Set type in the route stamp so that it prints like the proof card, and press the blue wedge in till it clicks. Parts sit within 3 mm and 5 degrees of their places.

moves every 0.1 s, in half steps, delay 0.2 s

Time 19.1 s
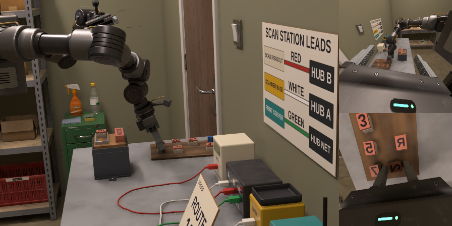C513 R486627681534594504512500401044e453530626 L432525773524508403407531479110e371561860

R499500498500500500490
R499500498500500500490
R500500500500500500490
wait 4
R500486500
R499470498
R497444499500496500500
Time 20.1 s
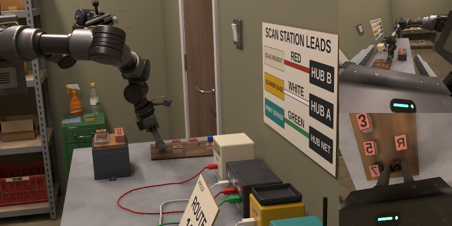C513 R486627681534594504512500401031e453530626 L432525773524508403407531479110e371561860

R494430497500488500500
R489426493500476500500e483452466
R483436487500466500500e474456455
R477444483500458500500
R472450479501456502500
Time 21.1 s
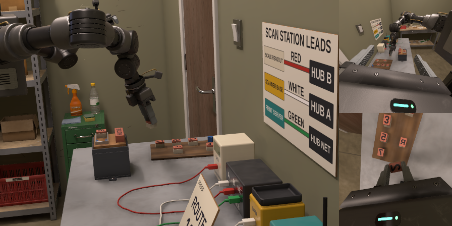C513 R478601675529594518553500415031e441516607 L432525773524508403407531479110e372562860

R459470466498458501500
R458470464500458500500
R456474463501458502500
R455476461501458502500
R454480460500458500500
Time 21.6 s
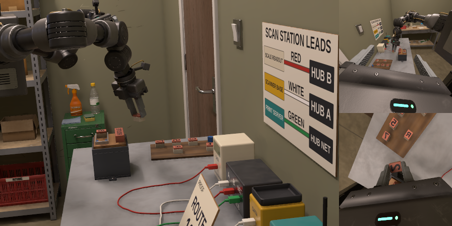C513 R467592666520594528582499443031e427516591 L432525774524508403407531479110e372562860

R454484460500458500500
R454486460498458501500
R453492458498458501500
R451496459498458501500
R451500459500458500500
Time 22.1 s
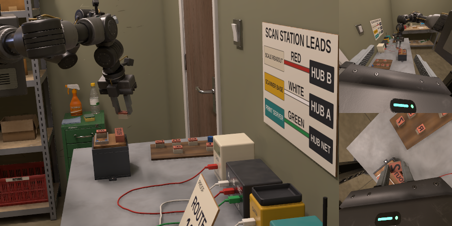C513 R456588655509594533597499476031e414520581 L432525773524508403407531479110e372562860

R453502458500460500500
R452510456500466500500
R455518459498474501500
R466524469499486503500
R479524480
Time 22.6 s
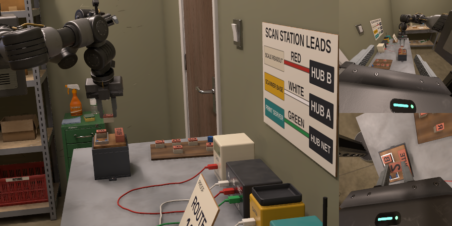C513 R445588646499594535600499506031e406524576 L432525773524508403407531479110e372562860

R491518492
R496512498
hold
R500502500
hold
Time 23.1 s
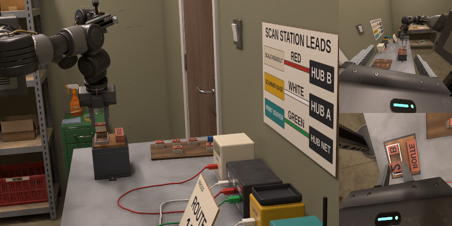C513 R440593641495594534599500512031e401528574 L432525773524508403407531479110e372562860

hold
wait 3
R497502518
R497506534499498498500
R496510533
R498510517
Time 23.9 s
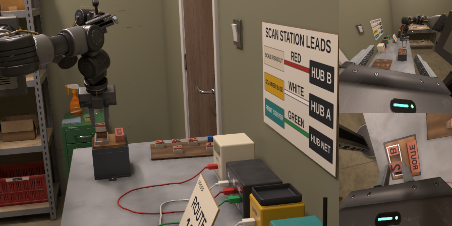C513 R440594643496594534599500512031e402527574 L432525773524509403407531479110e372562860

R500512504
R500516500
R500520500
R499520503
R499520503
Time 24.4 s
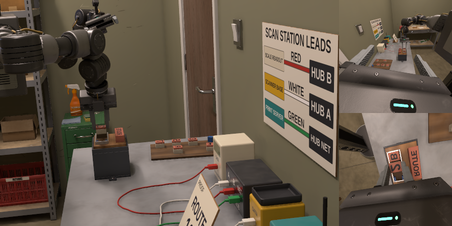C513 R439597646496594534599500513031e405527575 L432525773524509403407531479110e372562860

R499518503
R499514503
R498512501
hold
hold
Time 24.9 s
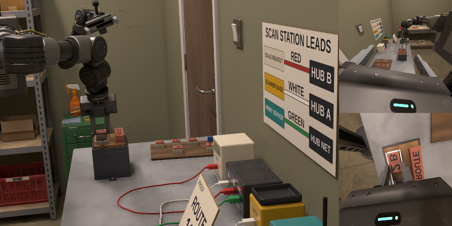C513 R439601647496594534599500513031e405527576 L432525773524508403407531479110e372562860

R500502500500500500510
hold
hold
hold
R500498500
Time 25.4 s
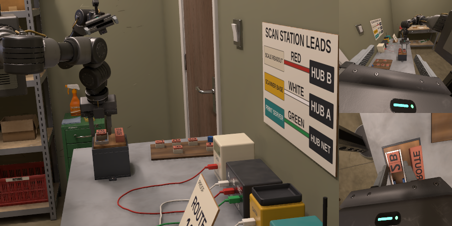C513 R439602647496594534599500513041e405527576 L432525773524508403407531479110e372562860

R500486500
R503470501500502500500
R513454506503506501500
R528444512503514501500
R549452520507524500500e518478511
R563466526507534500500e524478514
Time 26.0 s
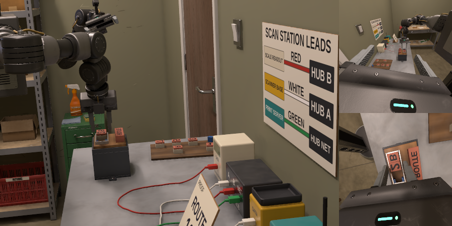C513 R440597647496594534599500512041e405527576 L432525773524508403407531479110e372562860

R573480530509538499500e527478515
R573486530511540498503
R575488530510540497500
R574492529510540497500
R574496529510540497500
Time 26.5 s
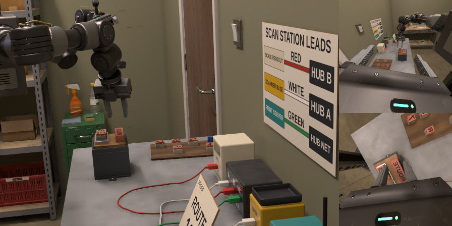C513 R455589653506591540599500484041e411522579 L432525774524508403407531479110e372562860

R576500528511540496500
R576502528509540495500
R576506528508540493500
R574506529508540493500
R573510527509540492500e539496531
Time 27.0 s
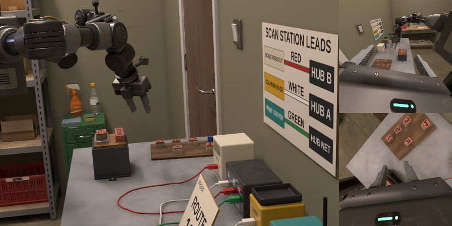C513 R476588661524587542586500449044e421519586 L432525773524509403407531479110e372562860

R572512525508540491500e541496534
R573518523507540492500e543498538
R573520523507540492500e546504543
R573522523507540492500e548508546
R570524522506538490500e547506549
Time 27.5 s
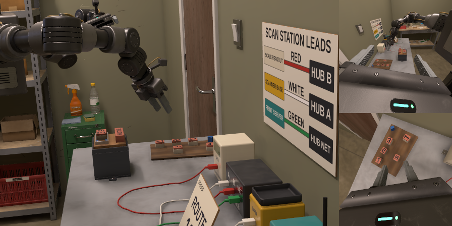C513 R492591667541583537567500425044e429518592 L432525773524509403407531479110e371561860

R569526523504540491500e548508555
R568530521503540489500
R568530521503540489500
R564536519503540489500
R561538518501540490500
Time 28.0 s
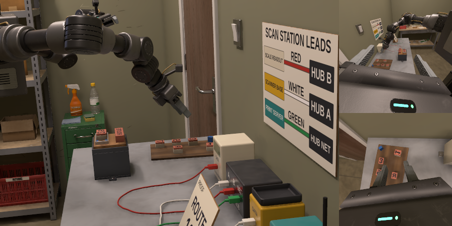C513 R510597673558578524538500407044e441520606 L432525773524509403407531479110e372562860

R557544515501540490500
R554548513498538489500
R544556512499532491500
R535558512499522494500
R522552506500512496500e513532543
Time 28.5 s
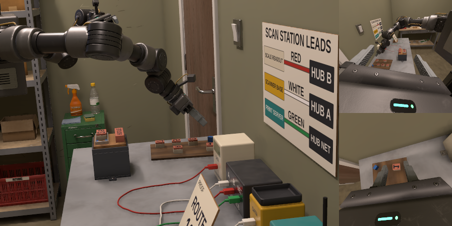C513 R525607677569573504505500400044e452527624 L432525773524509403407531479110e372562860

R510540501
R502524499500502500500
R497514499
hold
hold
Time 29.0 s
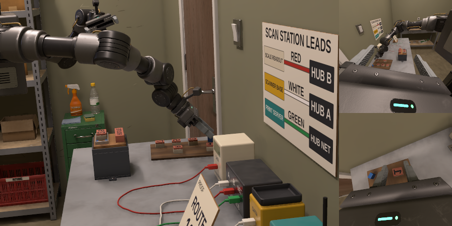C513 R530618679571571496494500400044e455534634 L432525773524508403407531479110e371561860

R500502500
hold
R500500500
hold
hold
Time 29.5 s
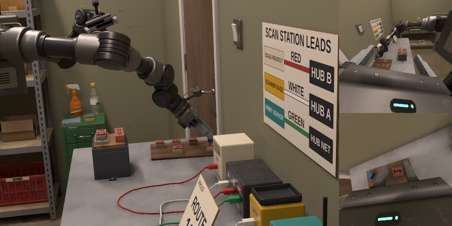C513 R531618679571571496494500400044e455535634 L432525774524508403407531479110e371561860

R497504499500498500500
R496508500
R495514499500498500500
R496518500
R497522499500498500500
R500524500
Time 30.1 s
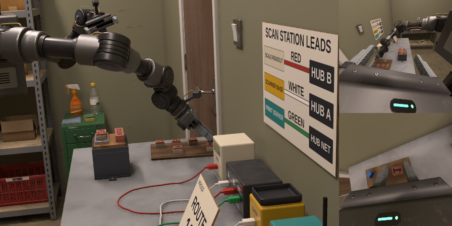C513 R530621679571571497495500400044e455536634 L432525773524508403407531479110e371561860

R500520500
R500518500
R500512500
hold
R500500500
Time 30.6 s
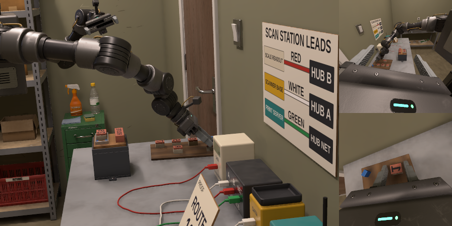C513 R530625679571571497496500400044e455539634 L432525773524508403407531479110e371561860

hold
R500500500500500500460
R500500500500500500460
R500500500500500500460
R500500500500500500460
R499500498500500500490
R500500500500500500490
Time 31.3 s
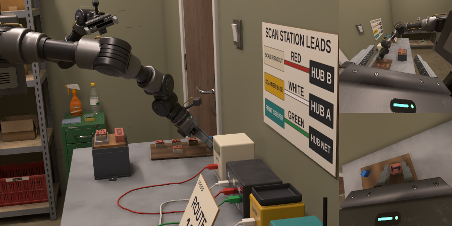C513 R530626679571571497496500400031e455539635 L432525773524508403407531479110e371561860

R500500500500500500490
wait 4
R500486500
R497470499
R496446498500496500500
R491432496500492500500
R480424493500480500500
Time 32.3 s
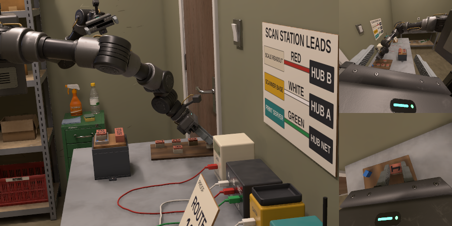C513 R530622679571571498496500400031e455538634 L432525774524508403407531479110e371561860

R465430488500468500500
R454438480500460500500e459454408
R448446477500460500500
R442454476500460500500
R439458475500460500500
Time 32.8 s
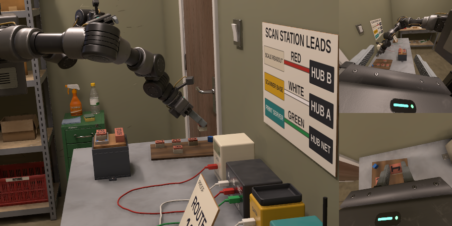C513 R522605676570571513519500402031e449527619 L432525774524508403407531479110e371561860

R437464474500458500500
R434466473500458500500
R432470470500458500500
R432470470501460502500
R429472469501460502500
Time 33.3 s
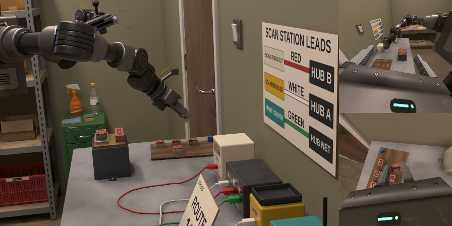C513 R505595669560571538554499416031e431523594 L432525773524508403407531479110e372562860

R429476469501460502500
R428478468500458500500
R428480468500458500500
R426482469500460500500
R425486467501460502500
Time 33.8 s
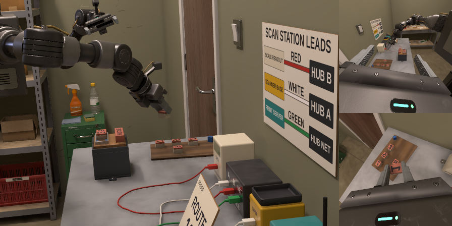C513 R490589662546571554577499436031e417525582 L432525773524508403407531479110e372562860

R424488465501460502500
R424492465501458502500
R424496465498458501500
R425498462498460501500
R425500462498460501500
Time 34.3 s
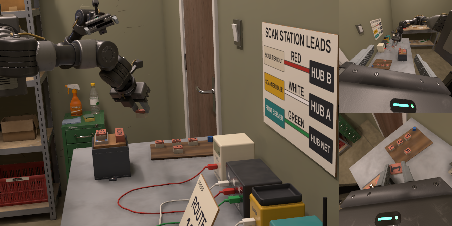C513 R469586652522570567595500469031e400529573 L432525773524508403407531479110e372562860

R423502463501460502500
R423506463501458502500
R422510462501460502500e481514495
R428516463498468501500
R437520467498478501500
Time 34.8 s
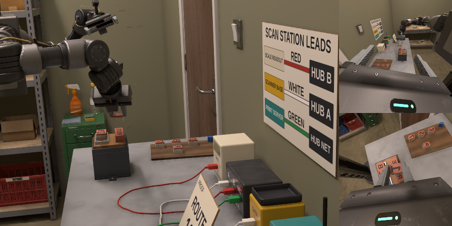C513 R453586644501570571600499499031e393531571 L432525773524508403407531479110e372562860

R453524474498486501500
R470522485
R487518494
R496512498
hold
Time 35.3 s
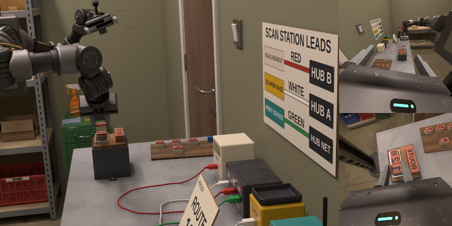C513 R441591637491571570599500513031e387534570 L431525773524508403407531479110e372562860

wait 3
R500500500
hold
hold
R497502511
R496504521
R498508520
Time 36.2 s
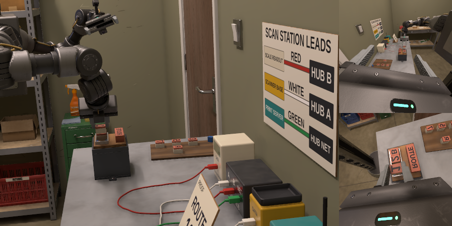C513 R441593638491571570599500513031e387534569 L432525773524508403407531479110e372562860

R501510509
R499514503
R500516500
R499516503
R500514504
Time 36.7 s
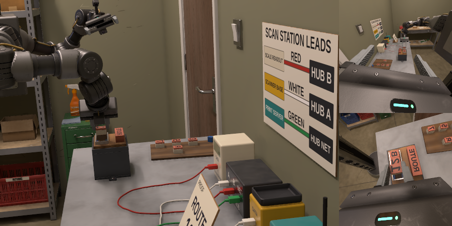C513 R440595640491571570599500513031e388534570 L432525774524508403407531479110e372562860

R499514505
R499514503
R500514500
R499514498
R500512500
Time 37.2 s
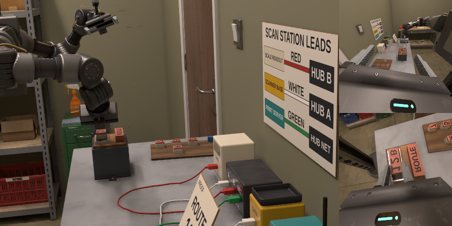C513 R440599641491571570599500513031e389534570 L432525774524508403407531479110e372562860

R500510500
hold
hold
hold
hold
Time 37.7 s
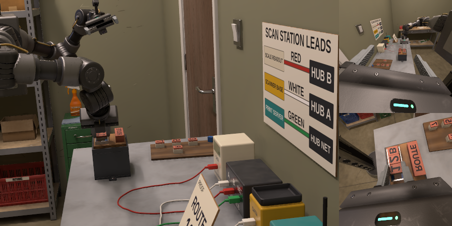C513 R440601641491571570599500513031e389534570 L432525774524508403407531479110e372562860

R500502500501500502510
hold
hold
hold
R498492501
R498478501
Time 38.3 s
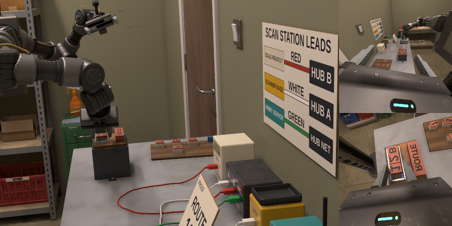C513 R440601641490570570599500513041e390534570 L432525773524508403407531479110e372562860

R506462506499502498500
R519446512499504498500
R541444527500510500500
R569452548501516502500
R589468562500520500500
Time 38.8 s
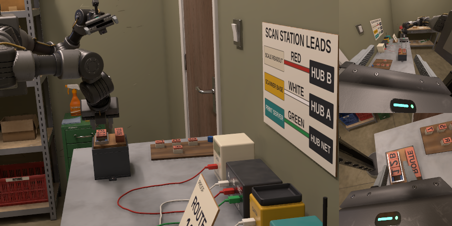C513 R442593643493571570599500511041e389533570 L432525773524508403407531479110e372562860

R597482569500522500500
R599490568500524500495
R599494568500526500500e579468537
R598500566502526499500e576468544
R601504567501524497500
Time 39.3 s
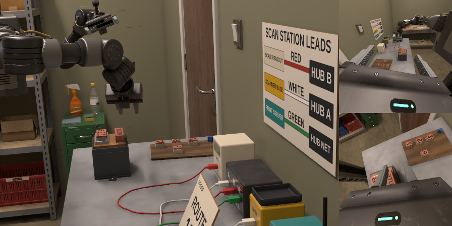C513 R464587658504571570600501493040e405528576 L432525773524508403407531479110e372562860

R601512567499524498500
R601516567499524498500
R600522565500526500500
R596526562502526499500
R597530564501526497500
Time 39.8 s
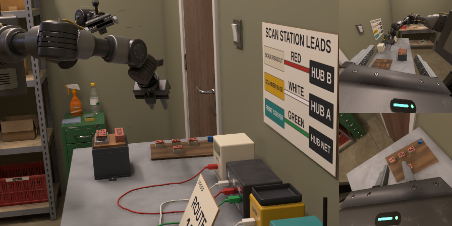C513 R491590677519571568596501472036e429522592 L432525774524509403407531479110e372562860

R596538562499526498500e569514580
R593542562499524498500e565516580
R592546560499524498500e561524585
R589552557499526498500e555532588
R586562552499526498500
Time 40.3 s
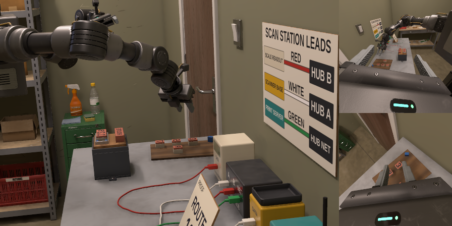C513 R514599693533571562588501453036e446525612 L432525774524508403407531479110e372561860

R573566546501522497500
R554570534501516497500
R534560519499510498500
R518548508
R508530502
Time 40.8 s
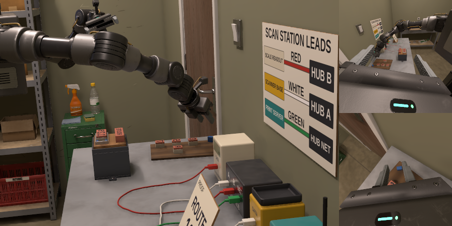C513 R530614703542571557580500440036e454536631 L432525774524508403407531479110e372561860

R502518499
hold
R500504500
hold
hold
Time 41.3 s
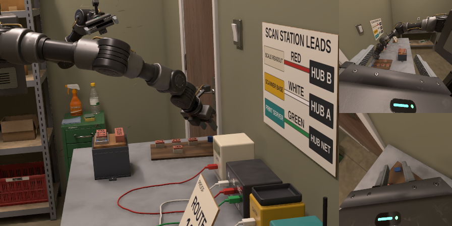C513 R531618704543571556579500439036e454539633 L432525773524508403407531479110e372561860

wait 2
R500510500500506500496
R502520499500510500500
R500528500
R502528499500504500500
R500524500
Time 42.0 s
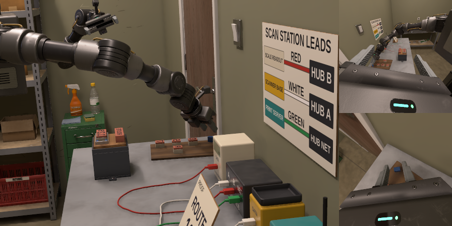C513 R531621704545571554577500436032e454542634 L432525773524508403407531479110e371561860

R500518500
R500510500
R500506500
hold
hold
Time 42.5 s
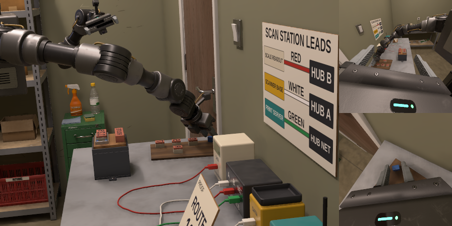C513 R531626704546571554576500435032e454544635 L432525773524508403407531479110e372561860

R500500500500500500468
hold
hold
hold
hold
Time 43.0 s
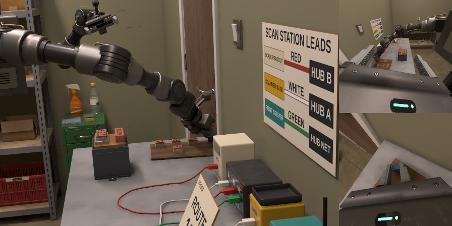C513 R531626704546571554576500435019e454545635 L432525773524508403407531479110e372561860

hold
R499484498
R497468499
R495444496500498500500
R488428491500494500500
R468414477500488500500
R445414460500480500500
